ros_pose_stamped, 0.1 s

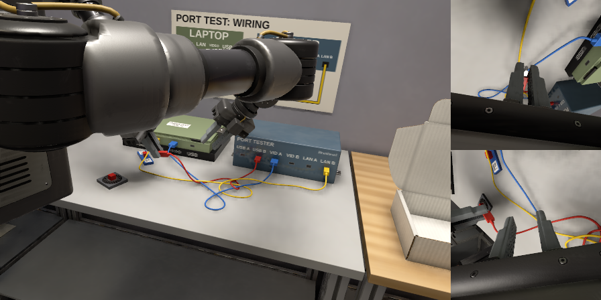R 594 -54 114, -26 57 -78, 69 -45 -56, 30. L 487 46 88, 40 -20 -89, 90 28 34, 8. Base. Camera -66 -561 476, 75 52 -42, 59 -81 6
right_pose: {position: {x: 0.5941, y: -0.0539, z: 0.1145}, orientation: {x: -0.851, y: -0.406, z: -0.005, w: 0.333}}
right_gripper: {position: 0.0297}
left_pose: {position: {x: 0.4872, y: 0.0460, z: 0.0883}, orientation: {x: 0.599, y: 0.767, z: 0.043, w: 0.226}}
left_gripper: {position: 0.0077}
base: {forward: 0.0000, left: 0.0000, turn_left: 0.000}

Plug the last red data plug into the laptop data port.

right_pose: {position: {x: 0.5797, y: -0.0399, z: 0.1183}, orientation: {x: -0.815, y: -0.431, z: 0.017, w: 0.388}}
left_pose: {position: {x: 0.5010, y: 0.0419, z: 0.0907}, orientation: {x: 0.644, y: 0.716, z: 0.070, w: 0.259}}
left_gripper: {position: 0.0000}
